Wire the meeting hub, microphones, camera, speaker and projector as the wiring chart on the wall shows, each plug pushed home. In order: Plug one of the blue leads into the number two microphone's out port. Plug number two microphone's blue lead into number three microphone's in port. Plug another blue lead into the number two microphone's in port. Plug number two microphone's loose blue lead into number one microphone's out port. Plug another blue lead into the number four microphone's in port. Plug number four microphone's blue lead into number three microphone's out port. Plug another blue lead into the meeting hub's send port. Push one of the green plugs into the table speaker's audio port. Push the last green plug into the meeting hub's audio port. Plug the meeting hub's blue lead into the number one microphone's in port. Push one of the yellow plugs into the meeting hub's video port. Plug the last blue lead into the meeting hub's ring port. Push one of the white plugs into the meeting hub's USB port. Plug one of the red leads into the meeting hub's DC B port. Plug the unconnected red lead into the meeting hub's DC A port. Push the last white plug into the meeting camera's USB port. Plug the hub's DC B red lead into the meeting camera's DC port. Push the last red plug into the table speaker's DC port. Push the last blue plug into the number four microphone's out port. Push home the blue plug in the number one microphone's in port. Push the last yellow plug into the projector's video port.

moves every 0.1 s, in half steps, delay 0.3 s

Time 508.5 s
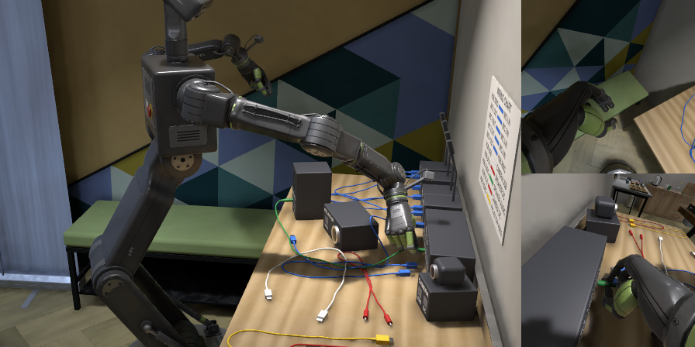C520 R604693613539591484467498406003t515535606i518561608m507545564r491542557l478542551e537611613 L505628806542584465467478408020t515471624i523436625m506436625r490460566l479461559e402599810

Rt502498500m500499506r499500504l500499503
Rm500499507r499499503l501498506
Rm500500506l500499504
Rt501504500i500495500m500500505r500499506l501499505
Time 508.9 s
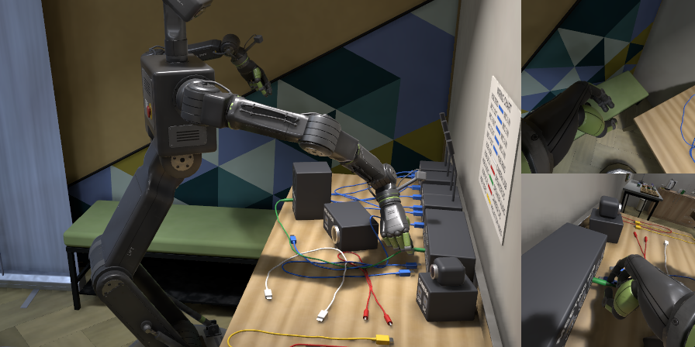C520 R601693613541590488476498403003t515535606i518561608m507544565r491541558l478541552e536609607 L505628806542584465467478408020t515471624i523436625m506436625r490460566l479461559e402599810

hold
hold
Rt500502501i500501500
hold
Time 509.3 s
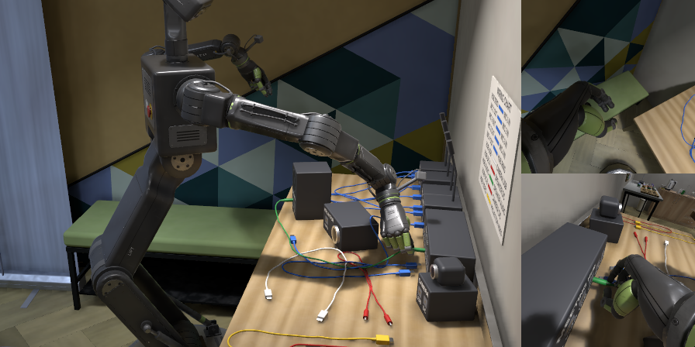C520 R602693613541591488476498403001t517535606i518559608m507544573r490540563l479540558e536609607 L505628806542584465467478408020t515471624i523436625m506436625r490460566l479461559e402599810

hold
Rt500503500
Rt500504500
hold
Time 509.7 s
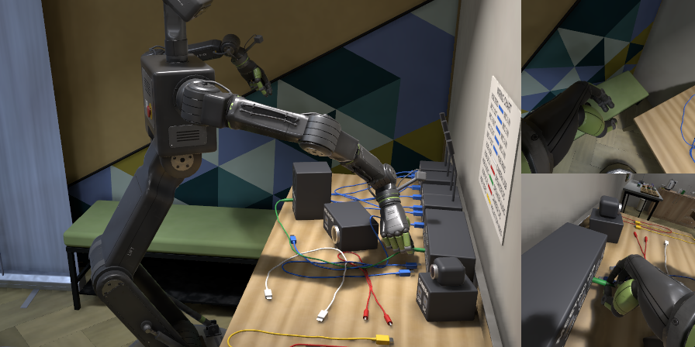C520 R602693613541591488476498403000t517538607i518559608m507544574r490540566l479539559e536609607 L505628806542584465467478408020t515471624i523436625m506436625r490460566l479461559e402599810

Rt500500499i500498499
Rt501502497i501494497m500500498r500500498l500500499
Rt501506495i501491496m500500497r500500497l500500497
Rt501508495m500500497
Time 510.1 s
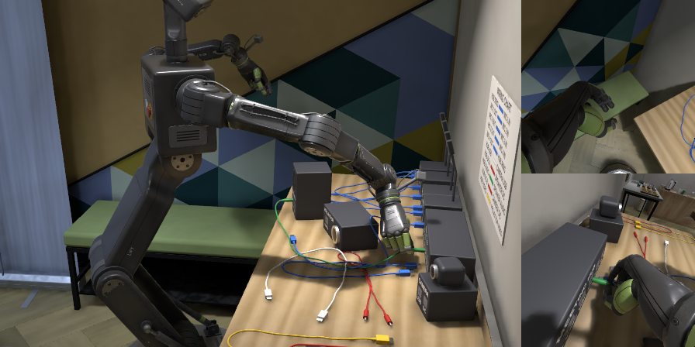C520 R602693613541591488476498403000t517541607i518560608m507544574r490540566l479539559e536609607 L505628806542584465467478408020t515471624i523436625m506436625r490460566l479461559e402599810

Ri501493496m500500497r500500497
Rm500500497r500500497l501501498
Rm500500497l501501498
Rm500500497r500500497l501501498
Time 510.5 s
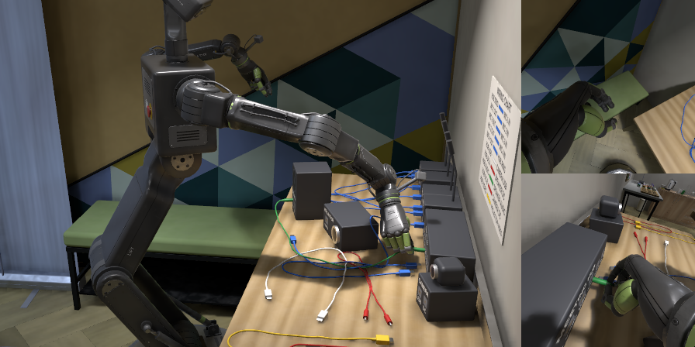C520 R602693613541591488476498403000t517540606i518557607m507544571r490540563l479540557e536609607 L505628806542584465467478408020t515471624i523436625m506436625r490460566l479461559e402599810

Rm500500497l500500498
Rm500500497r500501497l500500498
hold
Rm500500497r500501498l500501498
Rt501505497i501495498m500501498r500501498
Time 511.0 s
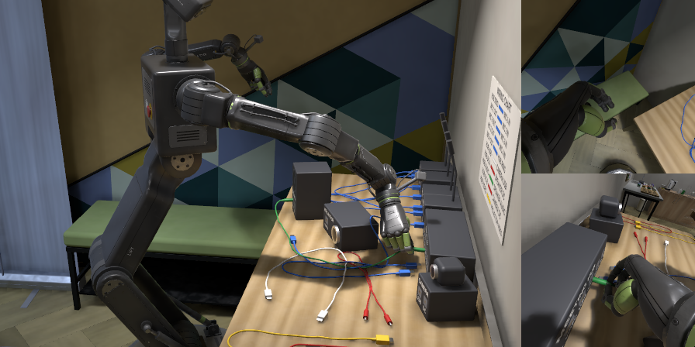C520 R602693613541591488476498403000t517540606i519557607m507544567r490540560l479541554e536609607 L505628806542584465467478408020t515471624i523436625m506436625r490460566l479461559e402599810

Rt501503498i501497499
Rt501504498i501496499r499501499
R503496497500502500500i501496498
R507496498500506500500t501505497
R510494498500508500500t501506497i501494497r500501500
R511494496500506500500t502507496i501493497
